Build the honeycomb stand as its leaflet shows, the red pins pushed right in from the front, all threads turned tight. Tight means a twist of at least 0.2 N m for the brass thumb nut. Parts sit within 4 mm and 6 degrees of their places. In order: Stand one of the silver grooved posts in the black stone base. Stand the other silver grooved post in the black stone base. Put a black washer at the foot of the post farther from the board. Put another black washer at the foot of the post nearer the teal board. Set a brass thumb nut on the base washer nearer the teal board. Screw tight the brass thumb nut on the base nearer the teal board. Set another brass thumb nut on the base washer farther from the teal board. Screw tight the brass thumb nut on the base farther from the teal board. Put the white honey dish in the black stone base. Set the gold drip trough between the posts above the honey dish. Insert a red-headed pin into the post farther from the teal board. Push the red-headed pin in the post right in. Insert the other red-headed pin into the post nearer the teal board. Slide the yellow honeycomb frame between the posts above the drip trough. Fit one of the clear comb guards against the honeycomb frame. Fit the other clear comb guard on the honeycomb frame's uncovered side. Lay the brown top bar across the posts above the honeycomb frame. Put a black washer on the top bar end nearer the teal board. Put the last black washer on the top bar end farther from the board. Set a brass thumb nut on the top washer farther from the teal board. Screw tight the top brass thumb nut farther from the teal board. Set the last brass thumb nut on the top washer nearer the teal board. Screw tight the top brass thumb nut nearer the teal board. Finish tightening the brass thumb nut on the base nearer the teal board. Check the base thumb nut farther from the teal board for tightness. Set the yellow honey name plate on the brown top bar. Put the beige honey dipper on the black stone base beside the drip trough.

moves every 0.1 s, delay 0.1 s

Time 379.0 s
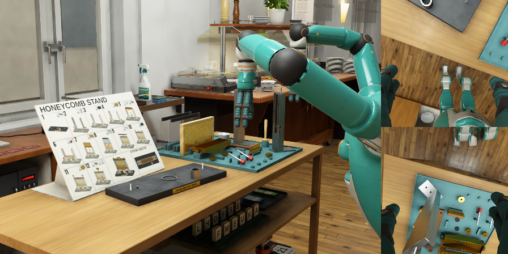C512 R601564712499600499470499404126t500425646i512574647m488574647e669518742 L544572626500600500530500595126t500575645i512426647m488426647e562526554

hold
R501496500e503493496 L500496500e497503500
R502488499500500501500e509479488 L501488499500500501500e493504501
R502480499e513465480 L502478499e494499501
R502474499500500501500e513459476 L502472499501500501500e496494503
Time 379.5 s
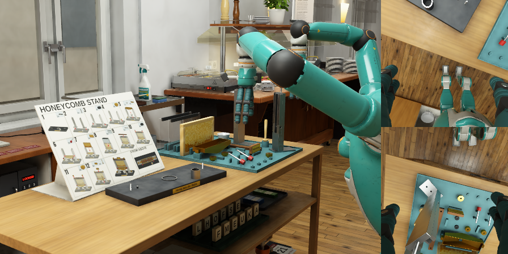C512 R602560712498600499470499404126t500425646i512574647m488574647e671514740 L544568625499600500530500595126t500575645i512426647m488426647e561527554

R502470499e512458474 L501470500500500501500e499491505
R501474500e509462478 L500474500500500501500e502488505
R500480501501500500500e505469487 L500479500e504486503
R500483500e502475494 L500482500e505487503
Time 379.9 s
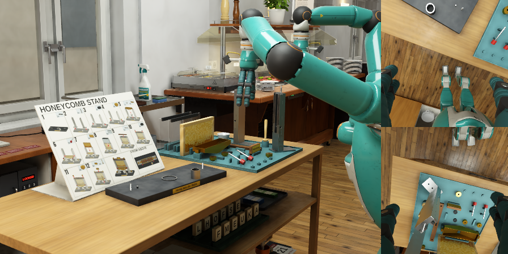C512 R602548712497600500470499405126t500425646i512574647m488574647e676496730 L545555625497600501530500595126t500575645i512426647m488426647e560523556

R499485500e499479498 L499487501499500499500e505490505
R497493501499500499500e496480498 L497496501499500498500e506495505
R496502502499500498500e494490499 L496504501e502504504
R497504501 L497506500500500499500
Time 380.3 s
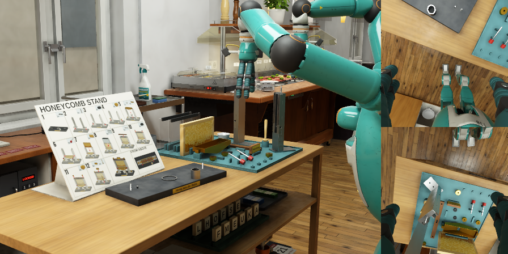C512 R602542712498600500470499404126t500425646i512574647m488574647e676486727 L545550625499600500530500595126t500575645i512426647m488426647e563519557

hold
R500496500
hold
hold
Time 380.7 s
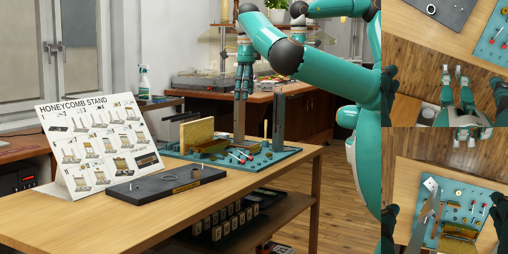C512 R601544712499600500470500404126t500425646i512574647m488574647e675486727 L544552625500600500530500595126t500575645i512426647m488426647e562520558

hold
hold
hold
hold
hold
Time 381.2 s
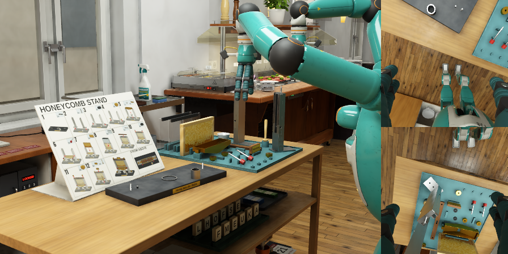C512 R601544712499600500470500404126t500425646i512574647m488574647e675486727 L544552625500600500530500595126t500575645i512426647m488426647e563520558

hold
R500499501
R501498502500500501500
R502496504499501502500
R503494505499502502500
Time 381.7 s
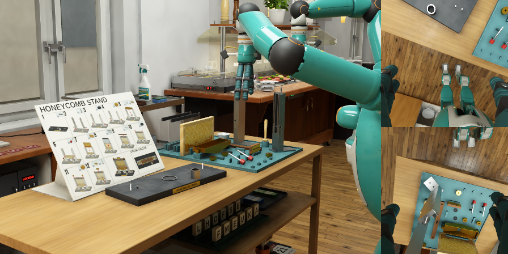C512 R601543712499600500470499404126t500425646i512574647m488574647e675486728 L544552625500600500530500595126t500575645i512426647m488426647e563520558

R504492507499502503500e509501502
R504490509499502503500e512501502
R505489510499502504500e513503505
R506489512498502504500e514505507
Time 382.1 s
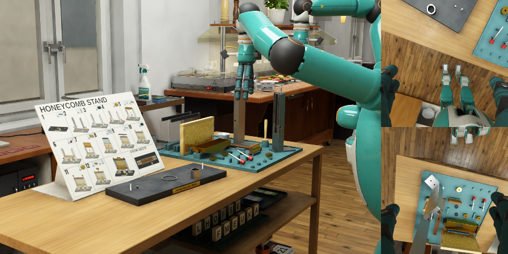C512 R603539716494600498467496406126t500425646i512574647m488574647e681487730 L544552625500600500530500595126t500575645i512426647m488426647e563520558

R508488513497502504500e516507507
R508488514497502505500e517508508
R509488514497502506500e518510509
R510487515497502506500e518511509
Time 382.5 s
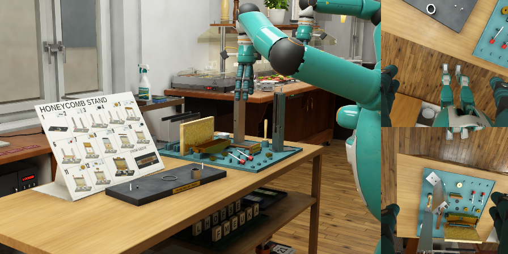C512 R606534722486599494465489407126t500425646i512574647m488574647e688491734 L544552625500600500530500595126t500575645i512426647m488426647e563520558

R510490515496502505500e516513511
R509490515495502506500e515514512
R509490515495501506500e515516512
R509493514495500506500e512518514
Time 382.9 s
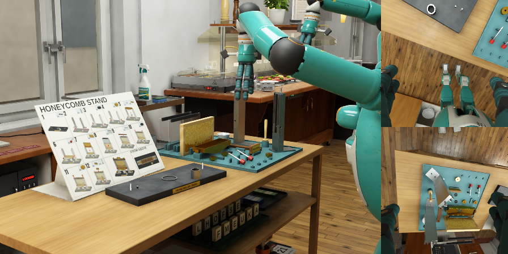C512 R609530728478597488464480409126t500425646i512574647m488574647e694496738 L544552625500600500530500595126t500575645i512426647m488426647e563520558

R508494512494499506500e510519515
R507495511493498505500
R505498510493498504500
R502499508494497505500e501521515
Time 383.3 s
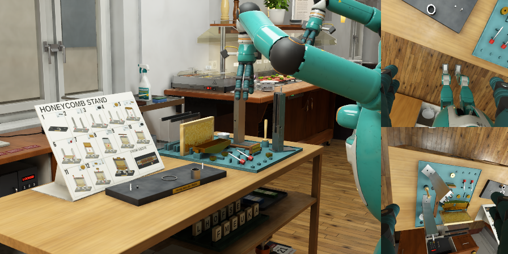C512 R613527733469593479467469411126t500425646i512574647m488574647e698504744 L544552625500600500530500595126t500575645i512426647m488426647e563520558

R500499506494495505500e497522516
R498500503494494504500e493521515
R496500501495493503500e489519514
R494500498495492503500e486518514
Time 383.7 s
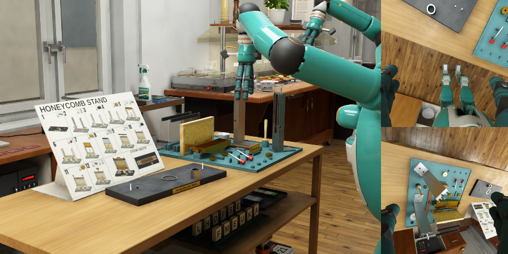C512 R613526736465588467476458413126t500425646i512574647m488574647e697514751 L544552625500600500530500595126t500575645i512426647m488426647e563520558

R492499495496492503500e483516513 L500499500
R490499492497491502500
R488499490498490501500
R487499489499490500500e476506507
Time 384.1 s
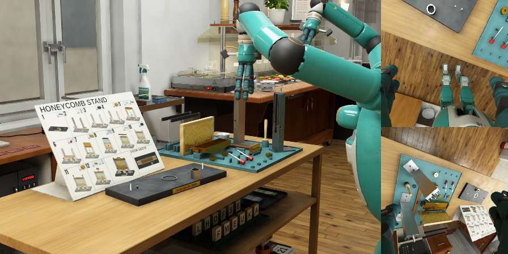C512 R609526733467584456491451413126t500425646i512574647m488574647e687522758 L544552625500600500530500595126t500575645i512426647m488426647e563520558

R487501490500493499500e478500504
R486503491501495497500e478498502
R485505492502497495500e476497501
R486504491504497495500e477494499
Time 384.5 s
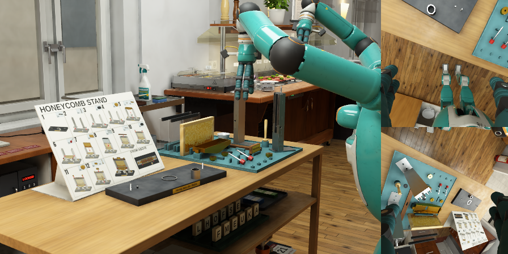C512 R604526729473584453498451413126t500425646i512574647m488574647e679522759 L544552625500600500530500595126t500575645i512426647m488426647e563520558

R487503490505497495500e480491497
R488503491506499494500e482488495
R490505494507501494500e484488495
R491506497508503494500e486487494
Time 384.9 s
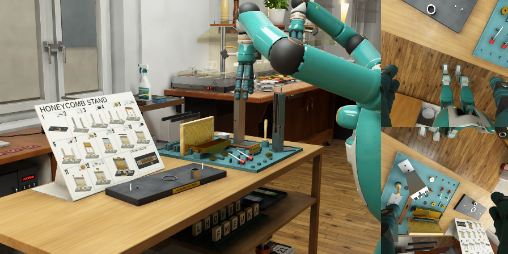C512 R598529725483590460497459409126t500425646i512574647m488574647e668517757 L544552625500600500530500595126t500575645i512426647m488426647e563520558

R492505499508504494500e489486493
R493505500508504494500e490484492
R494503501508504494500e491486492
R496500502508504495500e493485492
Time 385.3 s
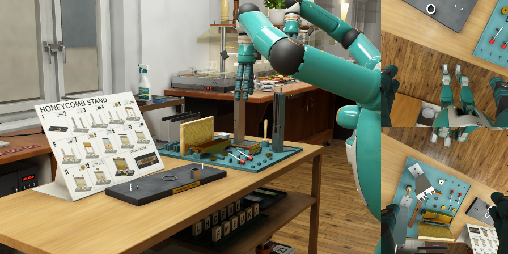C512 R595531725490595471489470405126t500425646i512574647m488574647e664512755 L544552625500600500530500595126t500575645i512426647m488426647e562520558

R497503503508505495500e494488493
R498498503508504497500e497486492
R499501504508504497500
R499498503508504498500e498489493
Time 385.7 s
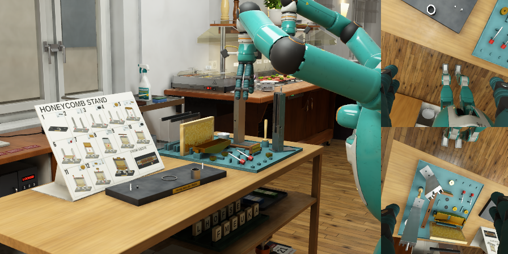C512 R594532727495599484480484403126t500425646i512574647m488574647e661505751 L544552625500600500530500595126t500575645i512426647m488426647e563520558

R500497503507504498500
R501497504506504498500e500489493
R501498504505504498500e501489493
R501498503504503499500e501492495
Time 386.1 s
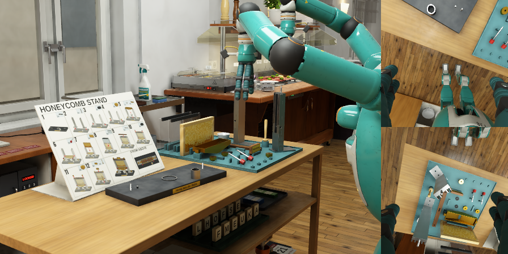C512 R594531728498600494475493404126t500425646i512574647m488574647e661502749 L544552625500600500530500595126t500575645i512426647m488426647e563520558

R501498503503502499500
R500499502503502499500
R500499502
hold
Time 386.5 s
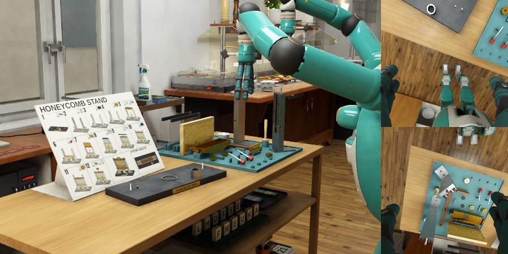C512 R594530730499600499470499404126t500425646i512574647m488574647e661499747 L544552625500600500530500595126t500575645i512426647m488426647e563520558

hold
hold
L492500500e501496502
L485500499e503491502
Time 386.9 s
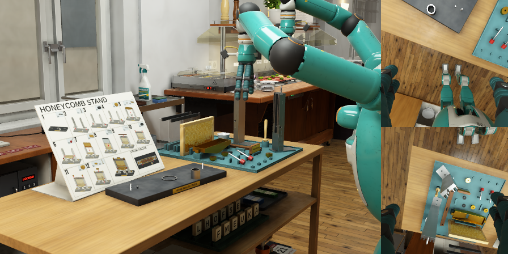C512 R594530730499600499470499404126t500425646i512574647m488574647e661499747 L544552625500600500530500595126t500575645i512426647m488426647e563519558

L484500499e504489502
L486500499e503491502
L491500500e502494501
L497500500
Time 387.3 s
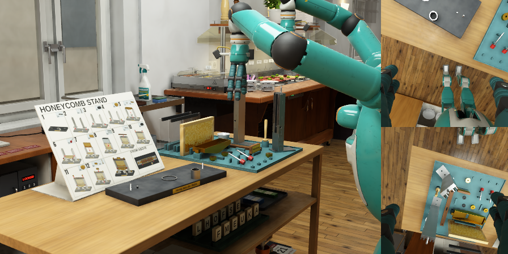C512 R594530730499600499470499404126t500425646i512574647m488574647e661499747 L537552625500600500530500595126t500575645i512426647m488426647e564516559

hold
hold
B500500499
B501499491
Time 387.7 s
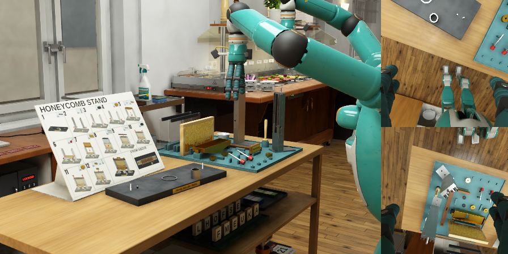C512 R594530730499600499470499404126t500425646i512574647m488574647e661499747 L537552625499600500530500595126t500575645i512426647m488426647e564515559

B504497477
B507495462
B509494449
B510493438
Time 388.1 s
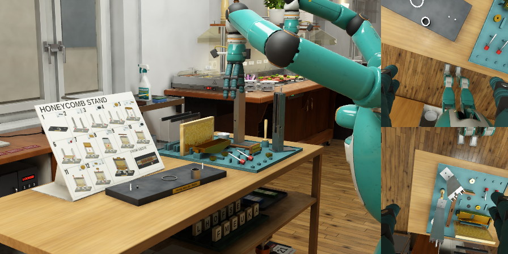C512 R602530737499600500462499407126t500425646i512574647m488574647e673499749 L536552638499600500538500593126t500575645i512426647m488426647e556516572

B511492433
B511491432
B511491435
B509493443
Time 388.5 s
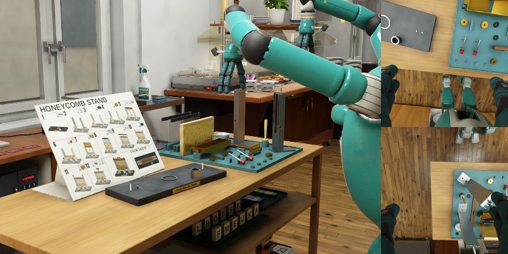C512 R623530753499600500444499417126t500425646i512574647m488574647e695499750 L538552669500600500556500583126t500575645i512426647m488426647e545516601

B507495454
B505496467
B503498483
B502499491
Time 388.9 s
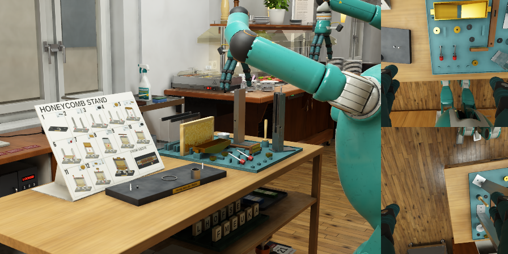C512 R638530761499600500434499425126t500425646i512574647m488574647e707499749 L543552688499600500566501575126t500575645i512426647m488426647e541515617

B503500485
B506499469
B510498453
B513497441
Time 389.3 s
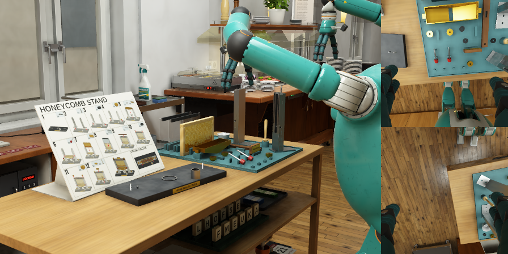C512 R643530762499600500430499428126t500425646i512574647m488574647e711499747 L545552694499600500570500572126t500575645i512426647m488426647e539516623

B514497434
B514497432
B513497433
B512497439
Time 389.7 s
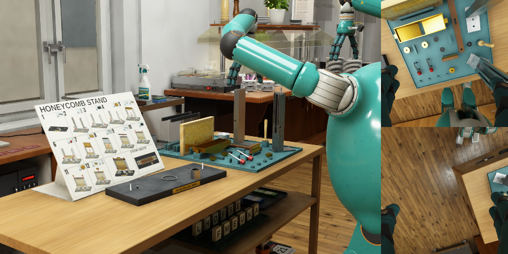C512 R665530768499600500418499443126t500425646i512574647m488574647e729499740 L555552721500600500582500557126t500575645i512426647m488426647e536516652

B510498450
B507499463
B504499478
hold
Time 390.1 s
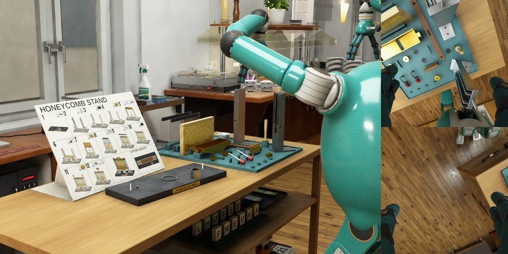C512 R685530770499600500409499457126t500425646i512574647m488574647e743499731 L569552741499600500591501542126t500575645i512426647m488426647e538516677

hold
hold
hold
hold
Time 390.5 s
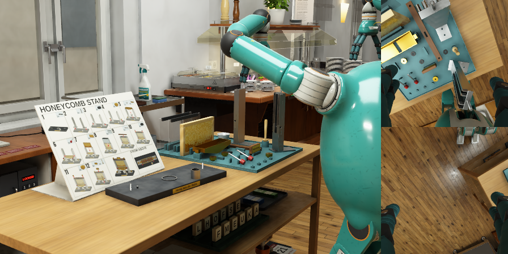C512 R685530769499600500409499458126t500425646i512574647m488574647e743499731 L569552741499600500591500542126t500575645i512426647m488426647e538515676

hold
hold
L494497507500512500500t500497500i500503500m500503500e504494501
L488494515500524500500t500489500i500511500m500511500e510488504
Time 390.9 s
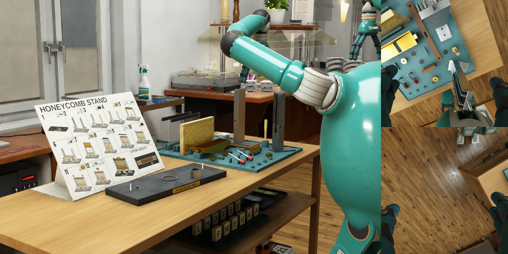C512 R685530769499600500409499458126t500425646i512574647m488574647e743499731 L569552742500600500592500539126t500575645i512426647m488426647e538516676

L483491521500533500500t500488500i500512500m500512500e514490510
L479489525501540500500t500489500i500511500m500511500e515497515
L478490527500543500500t500492500i500511500m500511500e519502520
L478490526500543500500t500494500i500511500m500511500
